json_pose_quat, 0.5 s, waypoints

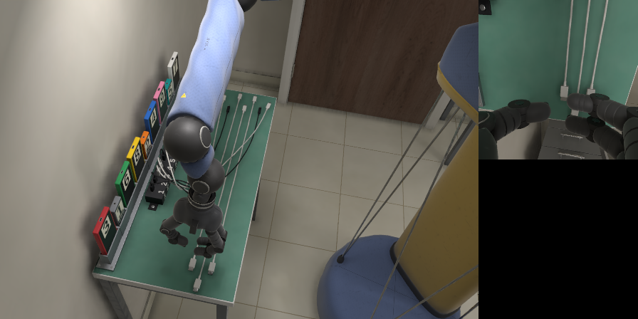R 756 -165 880, 18 4 -98, -80 58 -12, 18, tips 0 -21 159, 15 19 160, -15 20 160. Base. Camera 896 324 1889, -28 -54 -79, -91 41 4
{"arm": {"position": [0.756, -0.165, 0.880], "rotation": [0.090, -0.457, 0.885, -0.024], "gripper": 0.018, "thumb": [0.000, -0.021, 0.159], "index": [0.015, 0.019, 0.160], "middle": [-0.015, 0.020, 0.160]}, "base": [0.000, 0.000, 0.000]}

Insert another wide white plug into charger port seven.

{"arm": {"position": [0.764, -0.157, 0.865], "rotation": [-0.003, -0.454, 0.891, 0.001], "thumb": [0.000, -0.021, 0.158]}}
